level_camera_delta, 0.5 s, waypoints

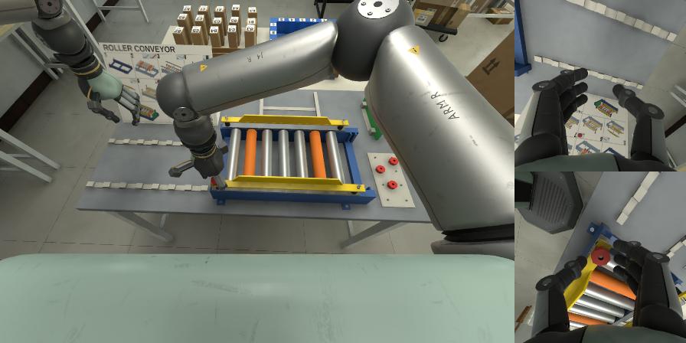R -124 535 284, 0 100 3, -58 -2 81, 40, tips 0 -30 145, 23 27 146, 0 28 147, -23 28 147. L -399 448 446, -1 100 0, -98 0 -18, 38, tips 0 29 145, 23 -27 147, 0 -27 147, -23 -27 146. Base. Head 0 60. Camera 678, 0 87 50, 100 0 0

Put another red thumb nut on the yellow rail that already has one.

R574470524500484500501t500500500i500500500m500500500r500500500 L500500500500500500501t500500500i500500500m500500500r500500500 B500500500
